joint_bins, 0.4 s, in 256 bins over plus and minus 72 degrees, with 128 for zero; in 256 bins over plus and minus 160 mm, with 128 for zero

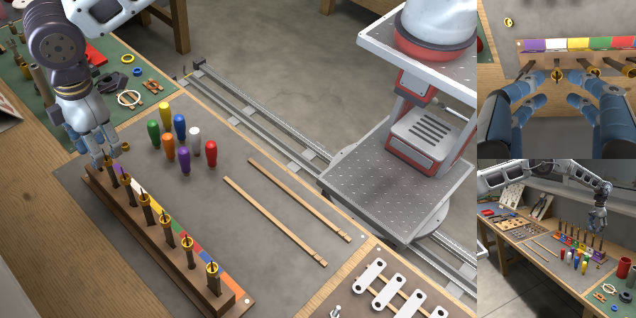R joints 20 65 50 0 64 -110, 924 -260 182, 1 0 -100, 1 100 0, 29, tips 18 -22 147, 18 22 146, -18 22 146, -18 -23 147. Torso joints 532. Camera 1086 286 786, -44 -45 -78, -72 69 0

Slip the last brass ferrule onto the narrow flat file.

135 111 169 134 95 117 54 128 129 128 128 127 128 128 128 128 128 128 128 128
